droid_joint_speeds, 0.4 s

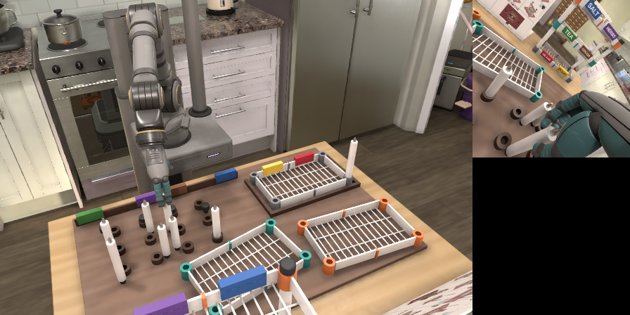R joints 31 10 14 101 -3 32 1, 529 -135 120, 1 -1 -100, 96 -28 1, 20, tips 13 21 104, 20 54 105, 5 54 105. Torso joints 472. Base. Camera 1175 -249 663, -75 33 -57, 43 90 -3

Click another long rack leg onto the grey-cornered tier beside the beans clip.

[0.00, 0.00, 0.00, 0.01, 0.00, -0.01, 0.01, 0.91, 0.000, 0.010, 0.000, 0.000, -0.015, 0.000, 0.000, -0.015, 0.000, 0.000, 0.000, 0.000, 0.000]
